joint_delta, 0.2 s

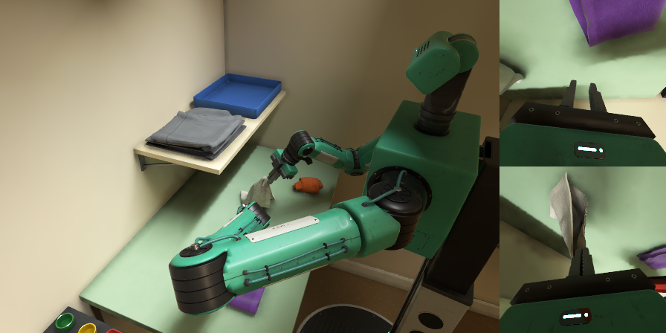R joints 32 25 -45 125 27 -98 -4, 522 -77 195, 48 20 -85, -80 50 -33, 2. L joints 89 56 -122 129 32 -55 81, 504 221 139, 51 -14 -85, 26 97 0, 26. Torso joints 732. Base. Camera 63 836 953, 43 -71 -56, -85 -53 2

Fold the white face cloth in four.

R544496483521507445476498 B500500500
